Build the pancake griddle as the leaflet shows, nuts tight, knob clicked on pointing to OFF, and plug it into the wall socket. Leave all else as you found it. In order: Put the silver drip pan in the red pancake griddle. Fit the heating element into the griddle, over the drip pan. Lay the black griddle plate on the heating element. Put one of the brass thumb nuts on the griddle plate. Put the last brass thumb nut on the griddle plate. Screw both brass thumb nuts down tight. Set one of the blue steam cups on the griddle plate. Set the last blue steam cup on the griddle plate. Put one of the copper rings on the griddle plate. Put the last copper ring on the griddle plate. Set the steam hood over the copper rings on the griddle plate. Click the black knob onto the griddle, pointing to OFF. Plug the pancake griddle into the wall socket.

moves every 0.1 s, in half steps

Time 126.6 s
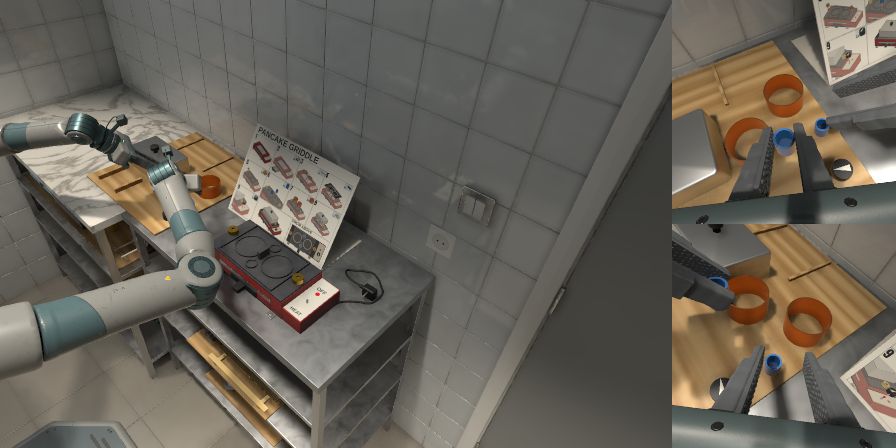C541 R395728545497571571600496508048e432695421 L376714557563571532546500411024e251687537

L560366503500522500500
L572372493502520498500e584440516
L584382482502518498500e596442512
L593392470502518498500
L601402460502518500500
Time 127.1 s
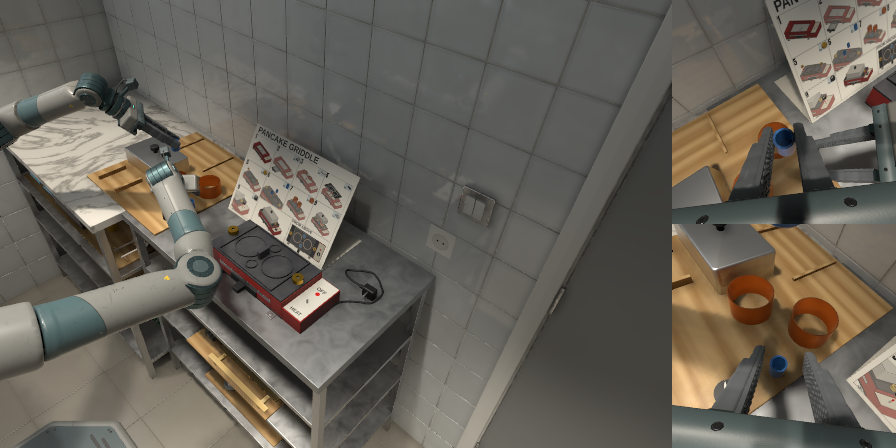C541 R394728546496571571600496509048e431695422 L391688556567571522532500405024e268675540

R498498496 L609414448500518500500
L613426438500518500500
L615438426500516498500
L612450418502516498500
L610460408502516498500
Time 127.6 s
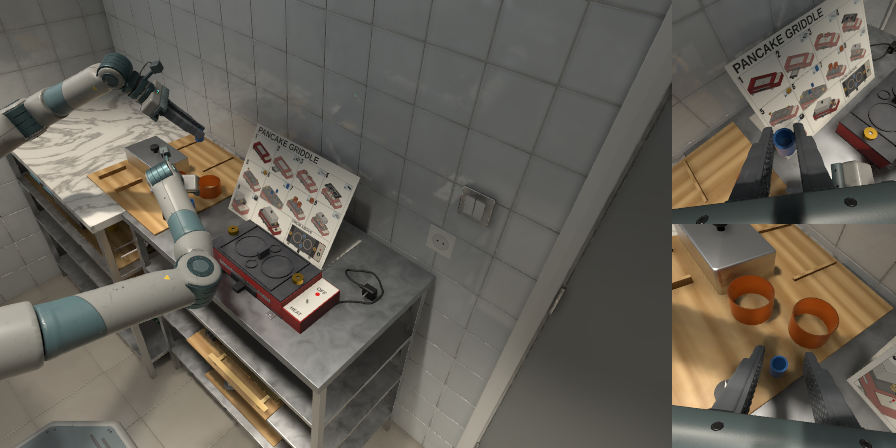C541 R394729546496571571600497509048e431695422 L415674544569571514520499402024e293666538

L606468402502516498500
L602478394500516498500
L598484390500514500500
L590492384500514500500
L582498384500514500500
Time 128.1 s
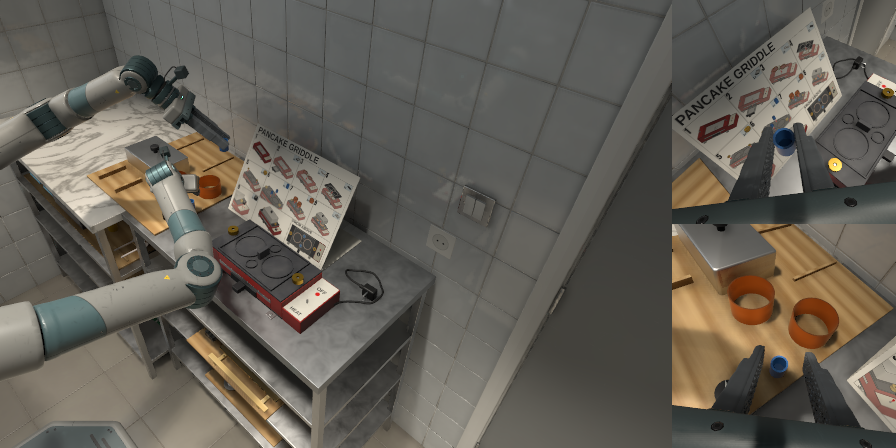C541 R394729546496571571600496509048e431695422 L436669522570571506509500400024e314661530

L564500401
L547500425500508498500
L525500455
L510500478
hold
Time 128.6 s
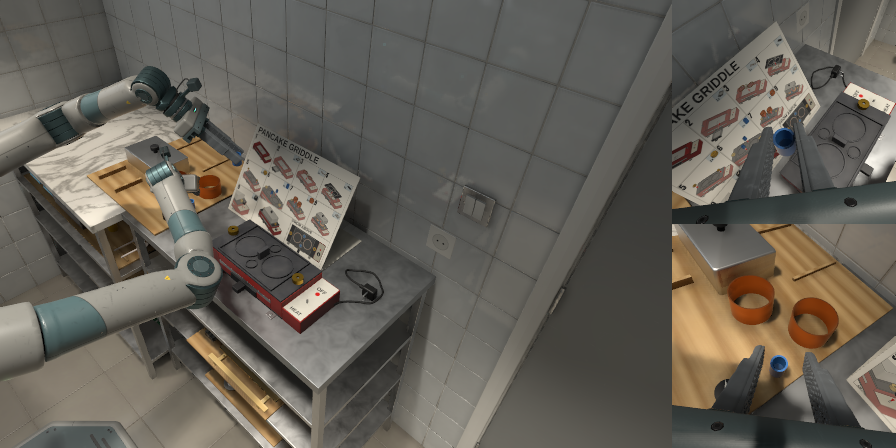C541 R394728545496571571600497509048e431695422 L446670508571570502503500400024e324661525

hold
hold
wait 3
R502498496
hold
hold
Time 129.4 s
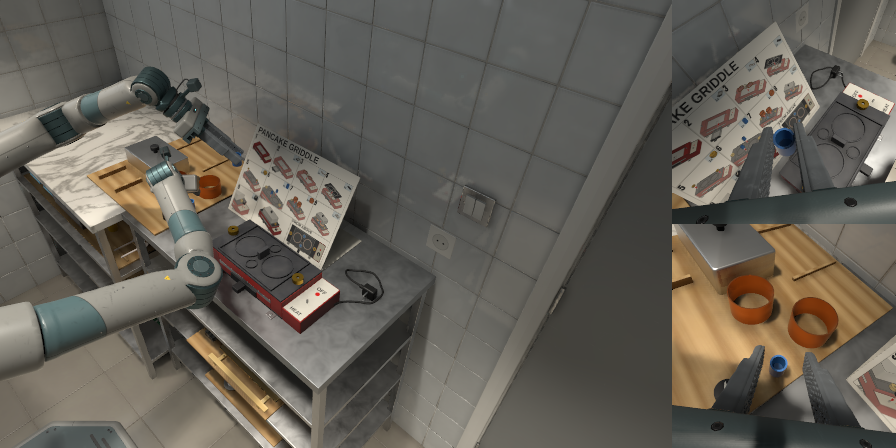C541 R394729545496571571600497509048e432695421 L446670508571570502503500400024e324661525

R500498496
hold
hold
R496508502500502502500
R494520506500504504500
R492538512500506504500
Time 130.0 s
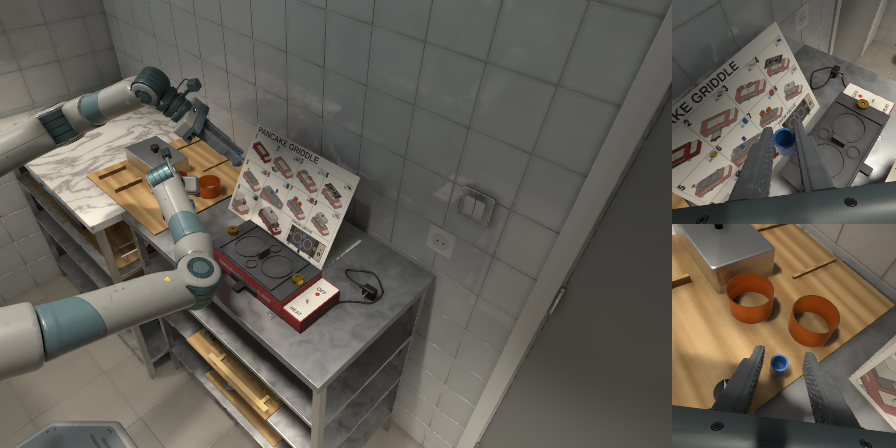C541 R394730546496571571600498508048e431696422 L446670508571570502503500400024e324661525

R492548516500506504500
R492552516500506504500
R496548512
R498534508
R498522504
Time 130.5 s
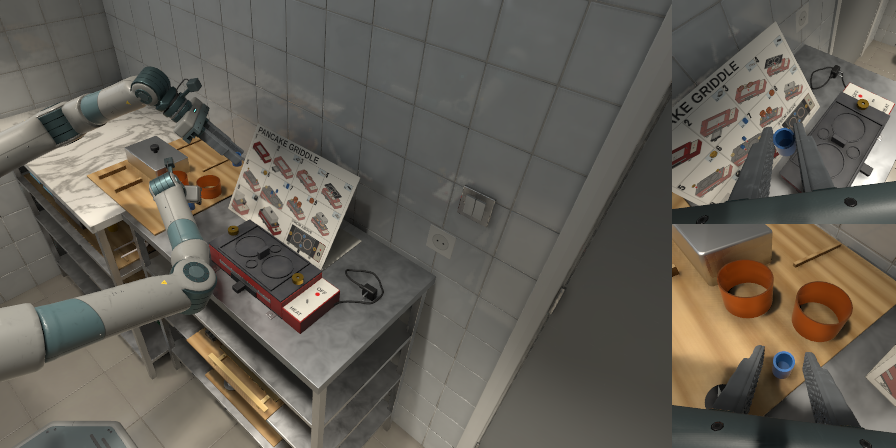C541 R393741549497571570600500504048e427702423 L446670508571570502503500400024e324661525

hold
hold
hold
R500498498500500500473
hold
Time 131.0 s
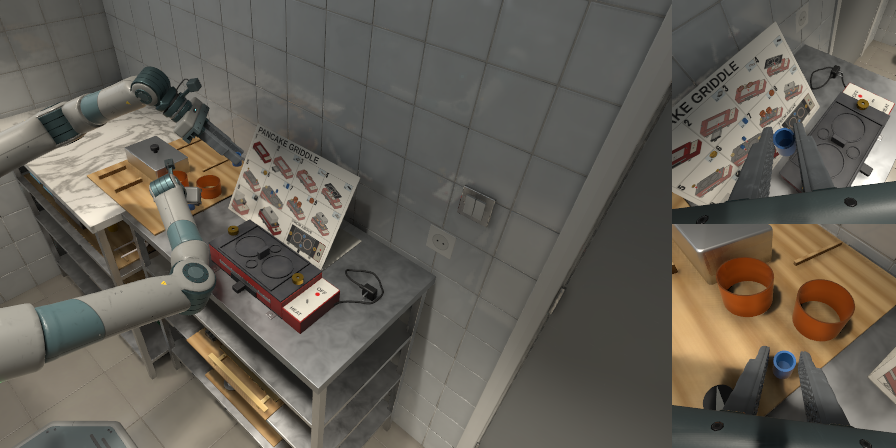C541 R393741549497571571600500504025e426703423 L446670508571570502503500400024e324661525

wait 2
R500496498
R500490498
R500478496
R506456486
R515438474
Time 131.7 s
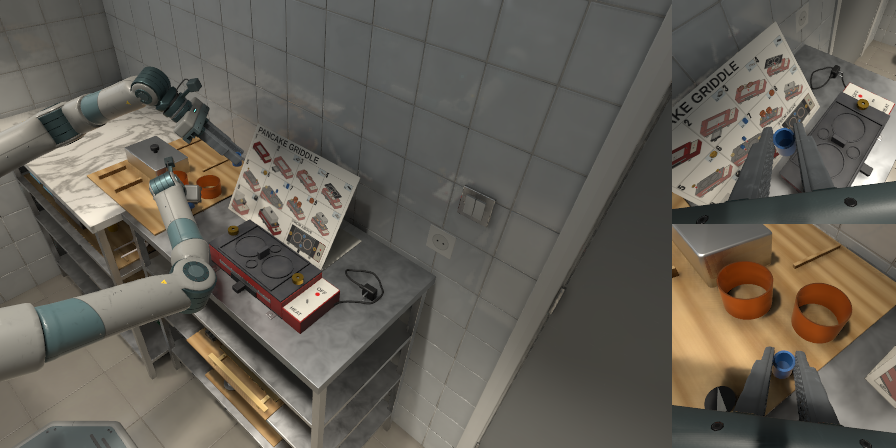C541 R393739549497571571600500504025e427702423 L446670508571570502503500400024e324661525

R531430445e549466463
R544434417e567470439
R554440393e578476416
R554450377e578484402
R551458369e574490395
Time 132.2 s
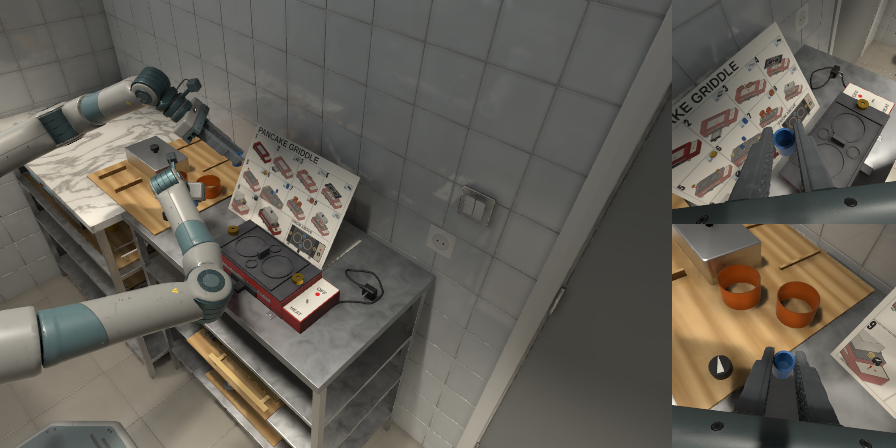C541 R401727535497570571600500504025e440696410 L446670508571570502503499400024e324661525

R547466365e570490389
R545470363
R545474363
R547476361
R549480361 L500500496
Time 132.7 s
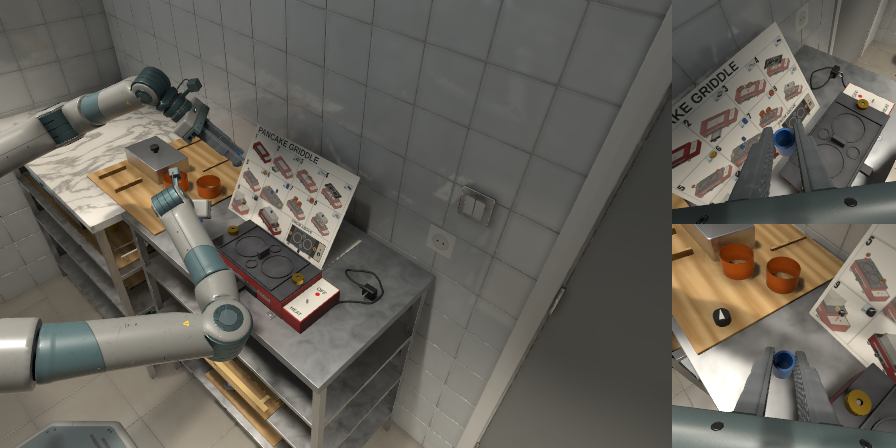C541 R412719505497570571600500504025e454694386 L446670508571570502503500400024e324661525

R553480363500502500500 L508512490500498500500
R557482367e533480357 L520528480500494500500
R565484371e525474353 L537556465500488500500
R574484375e517470350 L553578453500484500500
R584486382e507470354 L565594443502482500500
